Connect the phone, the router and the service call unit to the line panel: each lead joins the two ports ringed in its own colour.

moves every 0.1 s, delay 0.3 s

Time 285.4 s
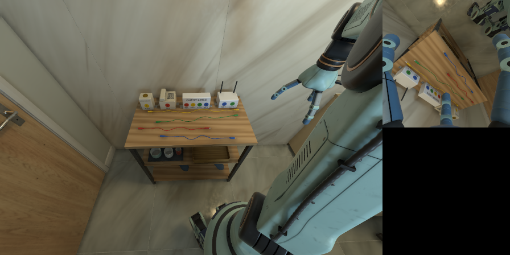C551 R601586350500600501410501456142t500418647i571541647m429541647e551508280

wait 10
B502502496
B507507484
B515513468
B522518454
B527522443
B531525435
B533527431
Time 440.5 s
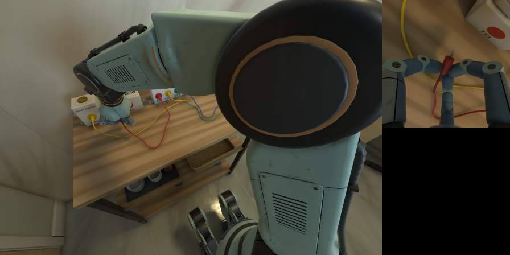C551 R436598344470591530586512550008t500485632i507507630m493506629e523515280

R505519519499511506500
R502518516499508505500
R500514510
R500509505
hold
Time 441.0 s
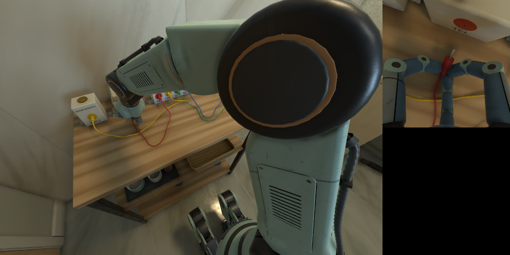C551 R439607355465587534592525530008t500484632i507507630m493507629e523516283

R500501500
hold
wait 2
R496500505499500499500
R492500509498499498500
R491500512
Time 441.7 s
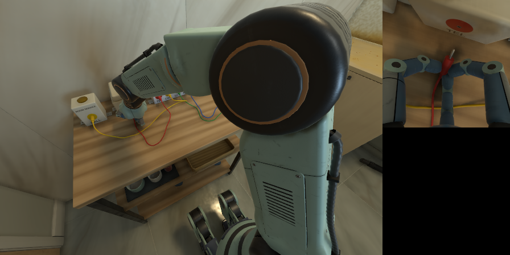C551 R439608355465587534592525530008t500484632i507507630m493507629e522517284

R493500512499499500500
R495500510
R496499508
R498498505
R500496502501500500500
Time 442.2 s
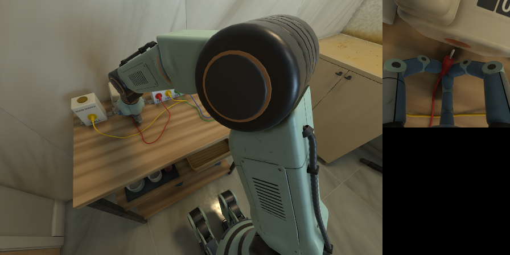C551 R435608360466589532592524531008t500484632i507507630m493507629e518521288

R500495502503500501500t500508495i496493495m506495495
R500494502505501503500t500509494i495493494m507494494
R501493502508502504500t500510494i494492493m509493493
R501493502509502505500
R500493502510502506500t500511494i493492493
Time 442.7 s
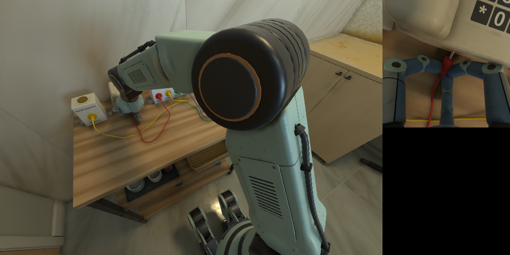C551 R435607362465587535592524531008t500485632i506508630m492507629e518520288

R499494502510502505500m508492494
R499496501508501504500
R499498501505501503500t500507496i497493496m504495497
Rt500508495i496492495m506494496
R499498501501500501500t500509494i495492494m507494495
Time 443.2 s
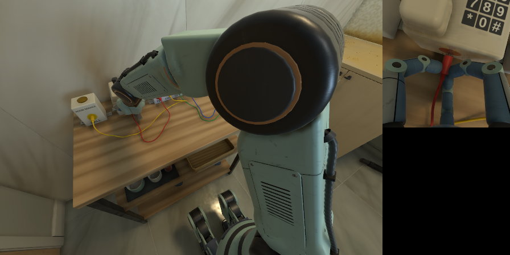C551 R435604363460577549591526532007t500485632i506508630m493507629e522517284

Rt500511494i493491493m508493494
hold
R499499502t500512492i492490491m510492492
R498499504t500512491i491489490m511491491
R497499507t500513491
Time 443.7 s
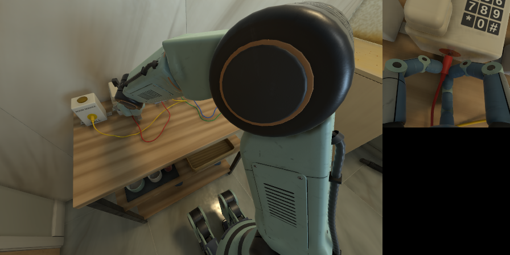C551 R435604363459575552591527533007t500486633i505509630m493506630e522517284

R496499509
R495499509
R496499508
R497498507
hold
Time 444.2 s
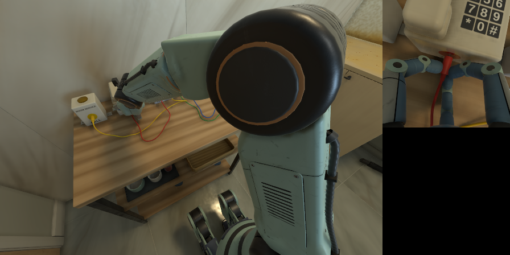C551 R434604365459575552591527533007t500486632i504509630m492506629e521518285

hold
R498498504
R500498501
R501498499
R501498498
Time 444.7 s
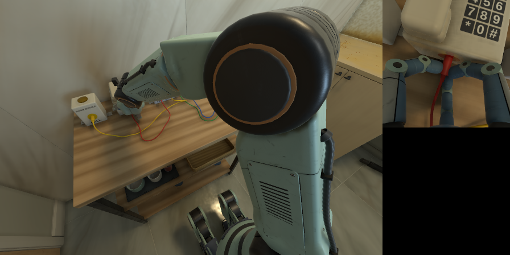C551 R434604365459575552590527533007t500486632i504509630m492506629e521518285

hold
R501498499
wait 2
R501497499t500507496i495494495m506495496
Rt500500499i499500500m501500500
Rt500498500i502501500m498501500
Rt500496499i504502499m496502499
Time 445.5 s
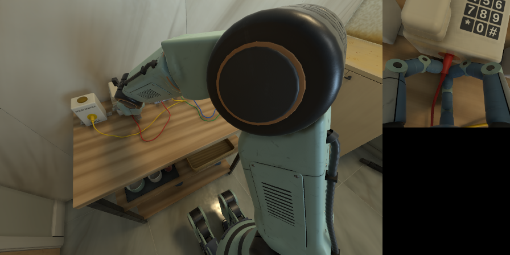C551 R434604364459575552590527533007t500486633i505509631m493506630e521517284

R501498498t500490501i511505500m490504500
R501498497t500484499i519507501m481508500
R502496497t500488500i517505502m482508502
R504491496t500494499m490505501
R510481491i508501501m497501501
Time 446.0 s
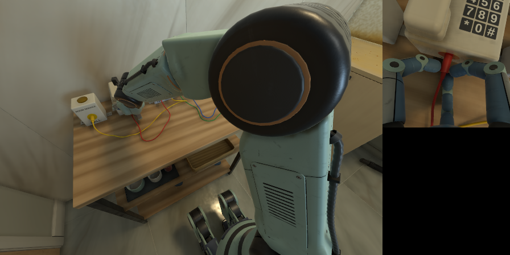C551 R435603364459575552590527533021t500478633i511512631m486510630e522517284

R518473484499500499500i506500501
R527468480i502500501
R532468479498500498500
R534470479i499500500
R536471479498500498500
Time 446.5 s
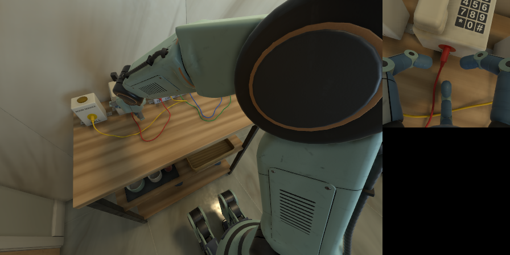C551 R443591357459575552591527533047t500469632i528515633m473515632e532511276

R538473480498500498500
R538475481497500498500
R532480484
R526484487498500498500
R518489492
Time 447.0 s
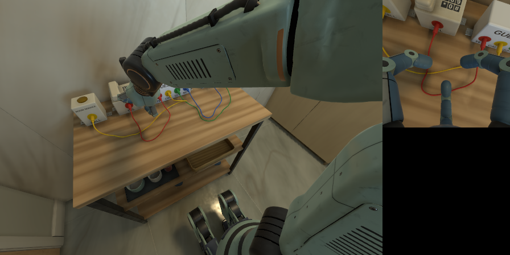C551 R462576345461578549591526532046t500469632i527515633m473515632e551505260

R511494495
R505497498
hold
hold
hold
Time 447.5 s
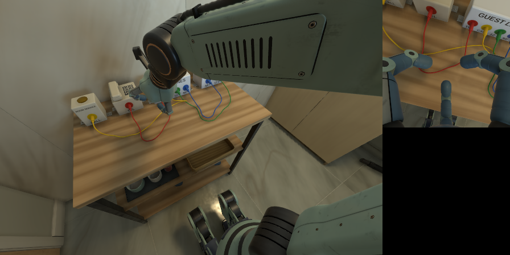C551 R471571341462579548591525532046t500469632i527515633m473515632e558505253

hold
hold
hold
hold
hold
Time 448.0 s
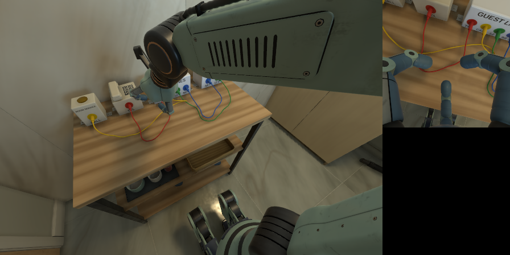C551 R471571341462579548592525532046t500469632i527515633m473515632e558505253

hold
hold
hold
hold
